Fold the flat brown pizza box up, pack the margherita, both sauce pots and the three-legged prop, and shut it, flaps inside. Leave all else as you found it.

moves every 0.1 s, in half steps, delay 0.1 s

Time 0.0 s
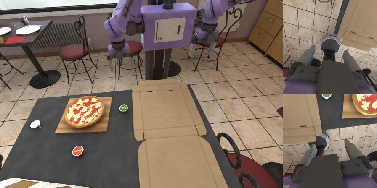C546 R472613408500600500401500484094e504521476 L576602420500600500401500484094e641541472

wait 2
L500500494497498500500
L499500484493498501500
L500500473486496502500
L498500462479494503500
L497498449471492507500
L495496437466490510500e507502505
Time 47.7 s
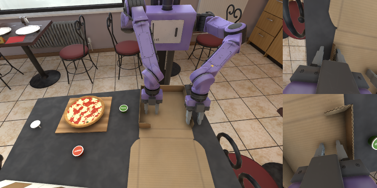C546 R509647361499599486400500505040e492550438 L557645343498595469400500505040e612577422

hold
hold
L493470507
L488440519501500501500
L491418535506500503500
R500502503 L506420548511502506500
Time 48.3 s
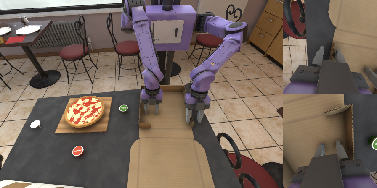C546 R509647361499599486400500505040e492549438 L556640344498595469400500505040e613575423

R498458504501500499500 L524432562516502512500e561466523
R494408508502500496500 L537442574523502517500e581478530
R479374527505498488500 L551452589529502520500e593486537
R460378555511496477500 L558456601533502524500e598494543
R437400586518496463500 L562464608536504525500e599502551
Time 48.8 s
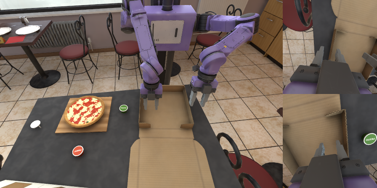C546 R508633363503599488400504505040e486539445 L563625360488598483401488505040e630567430

R427420598521494457500 L558468601536504525500
R446450578517496466500 L542480570526504517500
R472476544 L521488538
R494494514505498493500
hold
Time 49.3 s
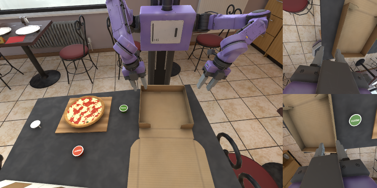C546 R497620378525597498403525504040e467532454 L571619376474597500403474504040e643568437

hold
R500500503 B501500499
B509500490
B524499473
L497504494 B540498453
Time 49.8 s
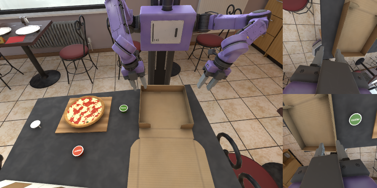C546 R496620378526597499404526504040e466532453 L571619376474597501403474504040e642568436

R492508488 B551497439
B556497435
B553497439
B543498450
R504496507 B527499468
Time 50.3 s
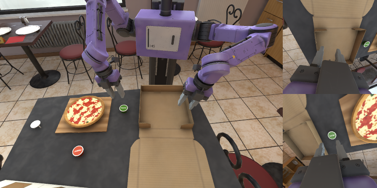C546 R467620364525597494406526522040e453532445 L541620347475597507406474523040e622568394

hold
R508496506 L508496506
hold
hold
hold
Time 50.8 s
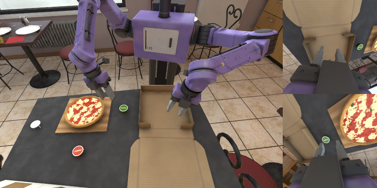C546 R460620363525597492407526527040e449532443 L532619342475597507408474528040e615568383

hold
hold
hold
hold
hold
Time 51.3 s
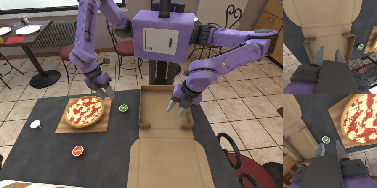C546 R460620363525597492407526527040e449532443 L532620342475597508407474528040e615568383

hold
R464502505499500493496 L448502511501500507496
R433502512495500486500 L398502522505500514500
R401504516494500478500 L353504530506500522500e418508472
R393506516493500477500 L340504531507500523500e414516473
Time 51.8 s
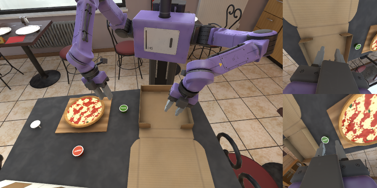C546 R454620364529595491409531527036e441534445 L522620343471595509409469527036e608567381

R393506516493500477500 L341506533507500523500e409522477
R400506515494500478500 L347504530506500524500e406522482
R401504516494500478500 L348504532506500524500e403524488
R399504516494500478500 L345502532506498524500e400526493
R396504516494502478500 L344504533506498524500e397528499
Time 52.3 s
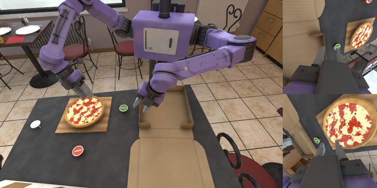C546 R433621366544589487415546525036e427541449 L492621349457589513414455526036e592571377

R396506516494500478500 L345504532506498524500e392532506
R400508515494500478500 L350506530506500524500e389538514
R409514515493500480500 L358514528506500522500
R427542512494502484500 L384542524505498517500
R450566507496500490500 L414566518502498514500
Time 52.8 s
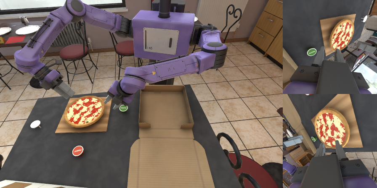C546 R411623370558580483423560523036e415554451 L460622356443581518423441523036e568578379

R476560503 L453560510
R493532501500500497500
hold
hold
hold
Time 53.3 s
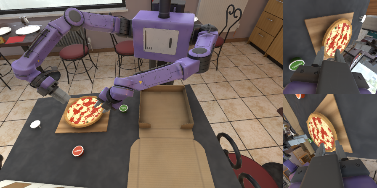C546 R405632371562576482427565522036e412563449 L448632358439577518426436522036e559585382

hold
hold
R503498500
R506496500
hold
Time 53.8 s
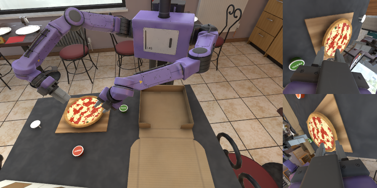C546 R405632371562576482427565522036e412563449 L448632358438577518427436522036e559585381

hold
hold
R500518492 L497520494
R501538486 L495538488
R505552485 L491552490
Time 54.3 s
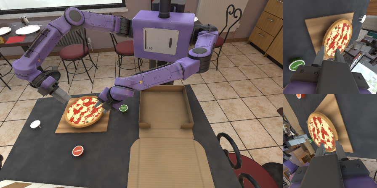C546 R405632370562576482427565522036e412563449 L448633358438577518427436522036e559585382

R508552488 L488550492
R513536494 L487538501
R516522497499500501500 L487522504
R516510497 L487510506500500500500
R514504495 L486504505
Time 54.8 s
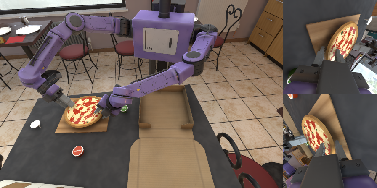C546 R408641368562577482427564522036e413567445 L445642357438577518427436522036e554590384

R514500495 L486502505
R514496495 L487498504
R513482496 L488482505
R510464496 L491464505e496490501
R509442498 L494442505e500482500
